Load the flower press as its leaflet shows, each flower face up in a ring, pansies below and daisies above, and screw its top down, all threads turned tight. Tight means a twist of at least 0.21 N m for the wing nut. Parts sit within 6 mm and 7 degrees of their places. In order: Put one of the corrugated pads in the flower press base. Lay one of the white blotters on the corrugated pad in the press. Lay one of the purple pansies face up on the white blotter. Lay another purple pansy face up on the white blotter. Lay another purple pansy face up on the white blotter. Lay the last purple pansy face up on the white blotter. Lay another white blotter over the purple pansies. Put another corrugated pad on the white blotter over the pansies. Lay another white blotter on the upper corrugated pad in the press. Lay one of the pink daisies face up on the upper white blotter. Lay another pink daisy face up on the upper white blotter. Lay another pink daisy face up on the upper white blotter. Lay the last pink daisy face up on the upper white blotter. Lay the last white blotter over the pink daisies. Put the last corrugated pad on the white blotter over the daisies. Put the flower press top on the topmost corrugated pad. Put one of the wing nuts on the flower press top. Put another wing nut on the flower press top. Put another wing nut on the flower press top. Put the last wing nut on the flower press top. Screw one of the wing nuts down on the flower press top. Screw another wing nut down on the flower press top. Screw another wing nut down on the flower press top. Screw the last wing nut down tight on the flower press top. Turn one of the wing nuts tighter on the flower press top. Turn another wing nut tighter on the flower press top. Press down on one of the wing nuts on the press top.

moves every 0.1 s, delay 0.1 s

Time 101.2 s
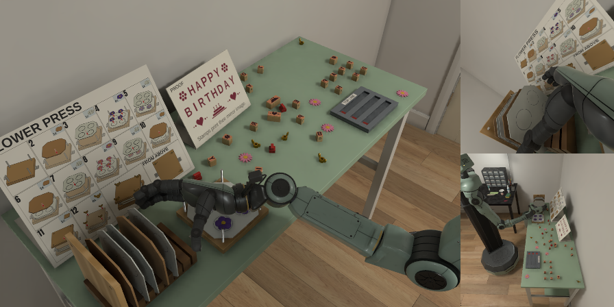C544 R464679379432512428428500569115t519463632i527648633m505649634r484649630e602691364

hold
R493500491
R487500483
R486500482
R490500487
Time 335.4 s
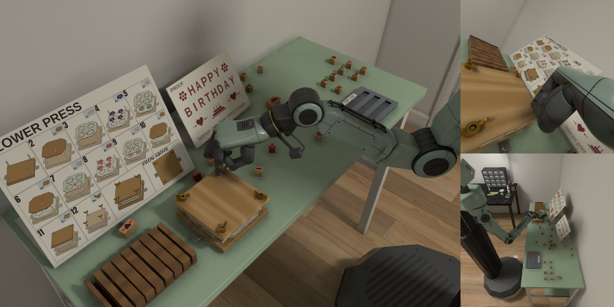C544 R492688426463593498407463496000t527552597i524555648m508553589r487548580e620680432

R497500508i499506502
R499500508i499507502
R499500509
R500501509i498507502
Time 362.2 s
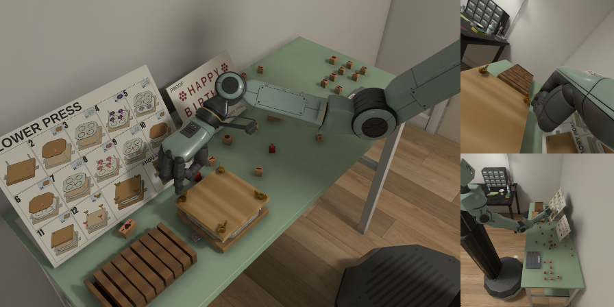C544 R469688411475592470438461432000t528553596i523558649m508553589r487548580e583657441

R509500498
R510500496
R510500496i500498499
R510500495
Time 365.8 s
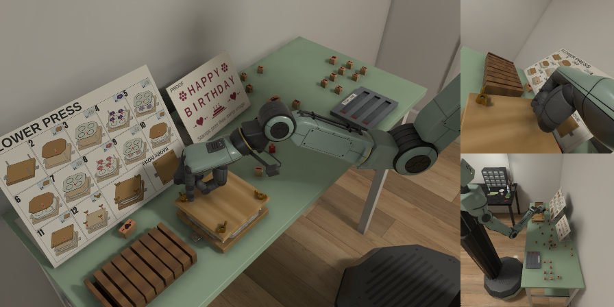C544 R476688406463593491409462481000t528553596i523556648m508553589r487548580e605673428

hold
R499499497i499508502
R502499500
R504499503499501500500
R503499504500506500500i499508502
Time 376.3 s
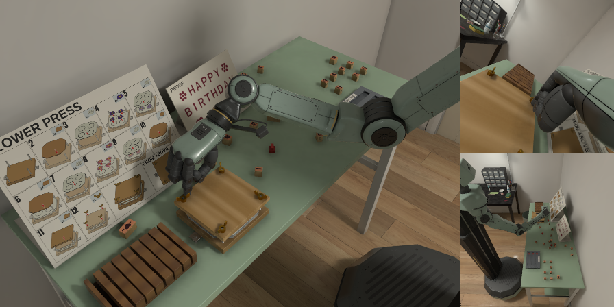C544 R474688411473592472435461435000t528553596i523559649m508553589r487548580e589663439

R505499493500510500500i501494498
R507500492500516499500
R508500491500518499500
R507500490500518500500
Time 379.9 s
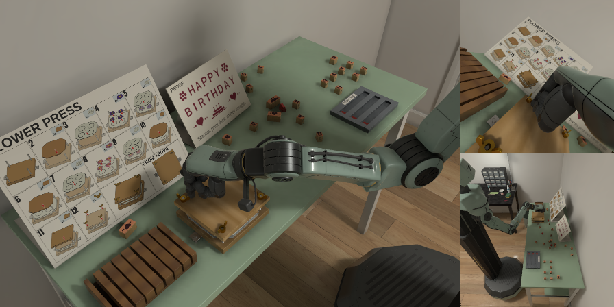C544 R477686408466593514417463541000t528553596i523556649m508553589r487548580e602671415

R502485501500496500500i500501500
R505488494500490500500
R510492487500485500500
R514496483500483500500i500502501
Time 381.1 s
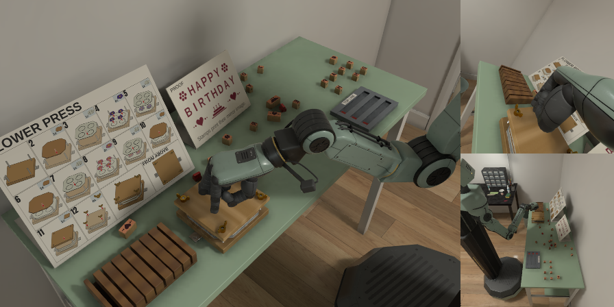C544 R492679389463593491409462482000t528553596i523558649m508553589r487548580e614677422

R501507498499495500500
hold
hold
hold
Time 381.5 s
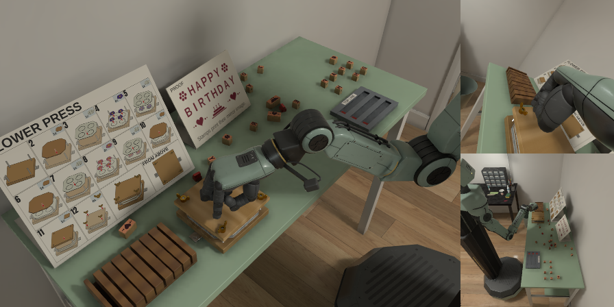C544 R493681388464593489410462478000t528553596i523558649m508553589r487548580e615678423

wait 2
R501509501
R502516502
R502517501
R501514500
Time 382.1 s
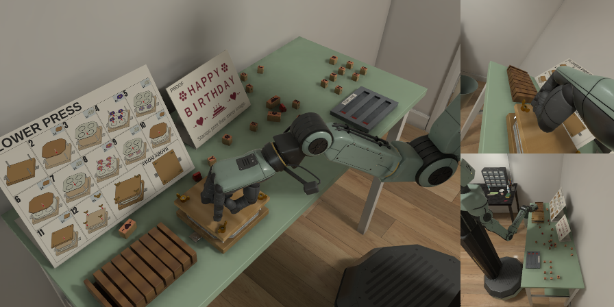C544 R493684388464593489410462478000t528553596i523558649m508553589r487548580e616678423

R500508500
hold
hold
hold
R502500501
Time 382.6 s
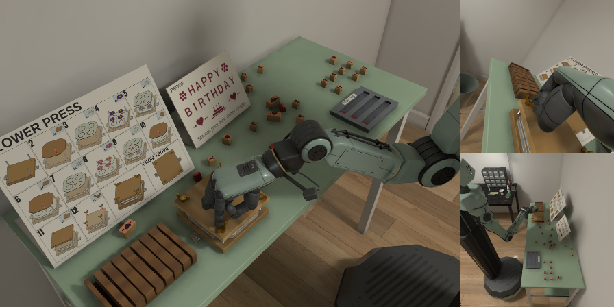C544 R493688388464593489410462478000t528553596i523558649m508553589r487548580e618679423

R505500502
R506500503
R505500502
R505500501
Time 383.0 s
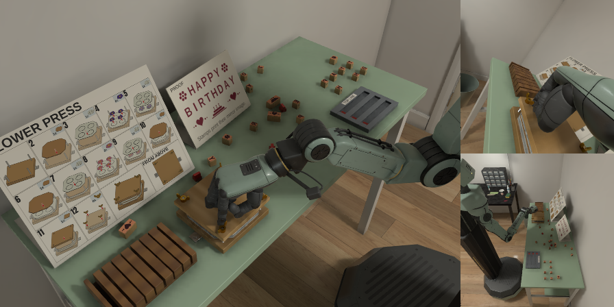C544 R495688389464593489410462478000t528553596i523558649m508553589r487548580e619680424

R506500501i500499500
R506500500
R506500499
R506499497i501497499
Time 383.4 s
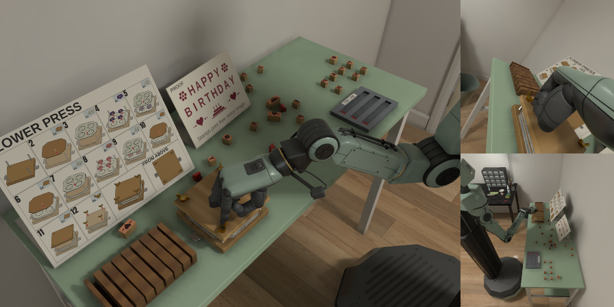C544 R497688389464593489410462478000t528553596i523560650m508553589r487548580e622680424

R506500497
R505500496i501496499
R504500495i500496499
R503499494
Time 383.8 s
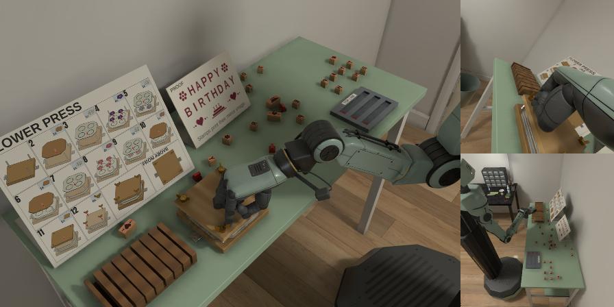C544 R499688388464593489410462478000t528553596i523558649m508553589r487548580e623681424

R503499494
R501500494
R499500494
R499500494
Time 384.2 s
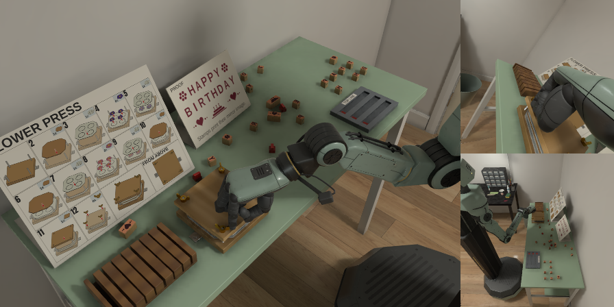C544 R500688386464593489410462478000t528553596i524555648m508553589r487548580e623681424

R499500494
R498499494
R497499494i500501500
R496500495
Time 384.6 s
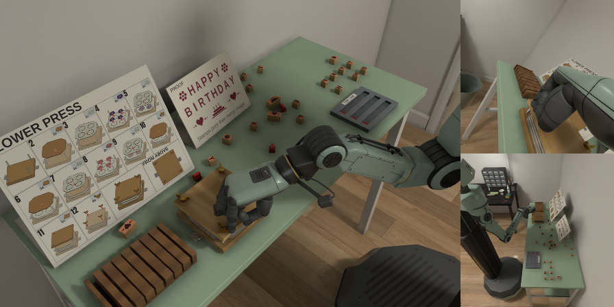C544 R499688383464593489410462478000t528553596i524554648m508553589r487548580e622681423

R496500496i499504501
R496500497i499505502
R495500497i499505502
R494500497i499505502
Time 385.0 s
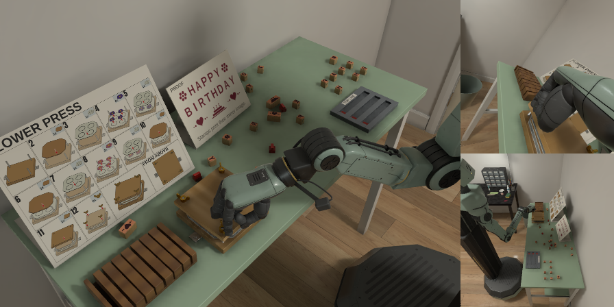C544 R498688382464593489410462478000t528553596i524555648m508553589r487548580e621680422

R494500497i499503501
R494500498
R494500500i499505501
R494500501
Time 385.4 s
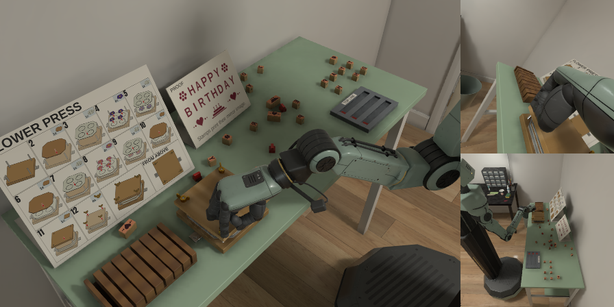C544 R496688381464593489410462478000t528553596i524554648m508553589r487548580e619679421

R494500502
R494500503i498508503
R494500504i499502501
R496500506i499506502
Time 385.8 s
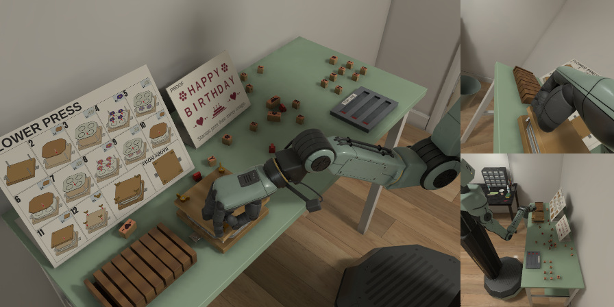C544 R493688381464593489410462478000t528553596i523557648m508553589r487548580e617678421

R497500507i500502501
R497500508i500502501
R498500508i500496499
R499501509i500498499
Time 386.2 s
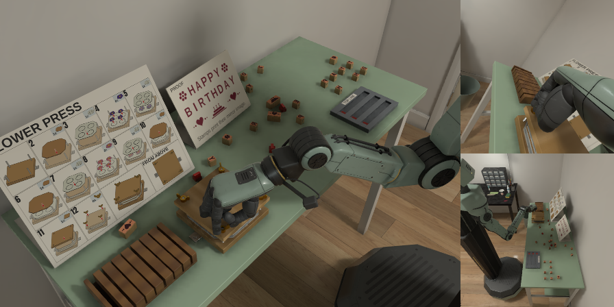C544 R492688383464593489410462478000t528553596i524556648m508553589r487548580e616678422

R500501510i500496498
R501501511i501495498
R500499500500500500500i500497498
Ri501496498
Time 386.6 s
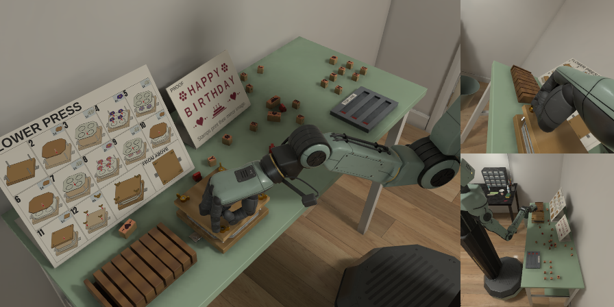C544 R492688384464592488410462478000t528553596i523557648m508553589r487548580e616678422

R501500500i501495498
Ri501492497
R502501500i500496499
Ri501493497
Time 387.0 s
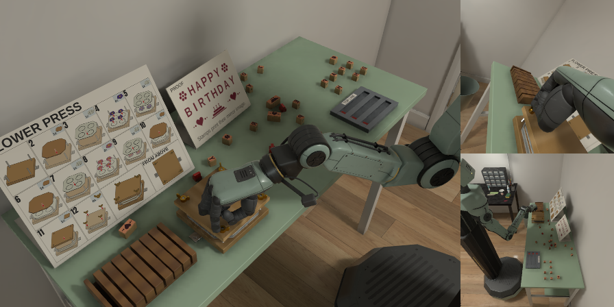C544 R491687383463592488410462478000t528553596i524555648m508553589r487548580e616678422

R501501500i502491496
R501500498i502490495
R501496498i502490495
R502491499i501492496
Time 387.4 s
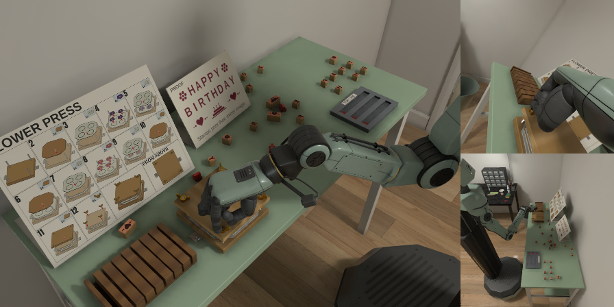C544 R491687383464592488410462478000t528553596i525548644m508553589r487548580e615678421

R501489500
R500490501i498508504
R500494501i498511505
R500497500i498510505
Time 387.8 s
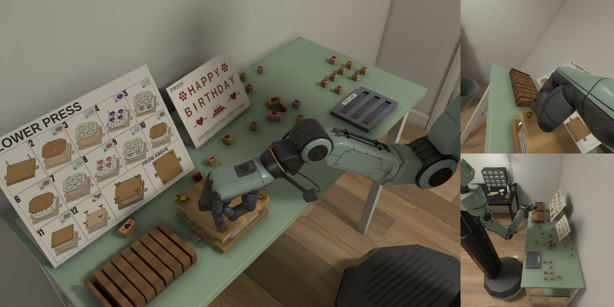C544 R492683383464592488410462478000t528553596i524552647m508553589r487548580e614677421

hold
Ri500502501
R500500501
hold
hold
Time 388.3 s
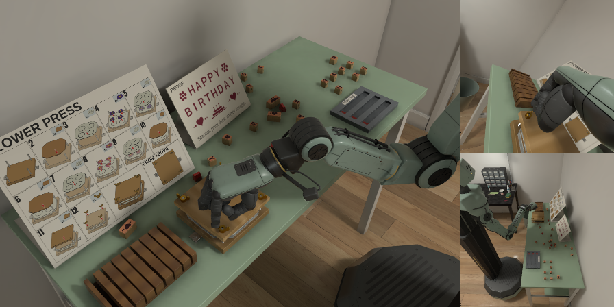C544 R492683383464592488410462478000t528553596i523558649m508553589r487548580e614677421

R500500500
hold
R500499499
hold
R500500499
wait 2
R506500503500505500500
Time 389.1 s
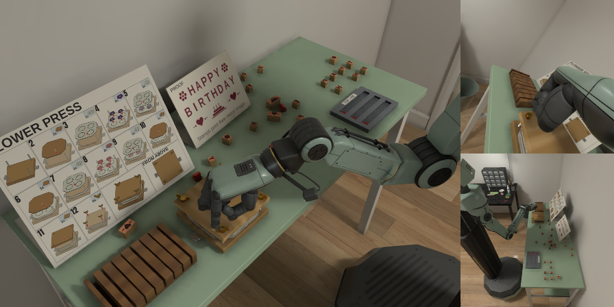C544 R492683383464592488410462478000t528553596i523558649m508553589r487548580e614677421

R512500506500511500500
R514500507500513500500
R514501507500513500500
R513501507500513499500
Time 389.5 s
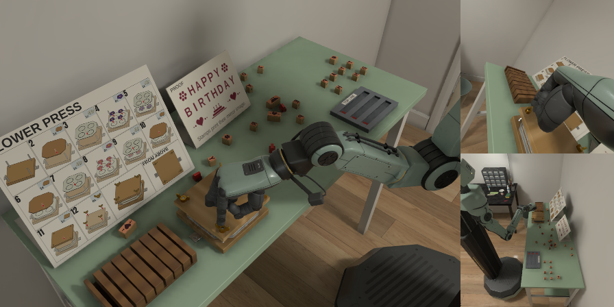C544 R496683385462592494408462492000t528553596i523558649m508553589r487548580e620679420

R512502507500512499500
R507506504501507500500
R502511500
R500512499
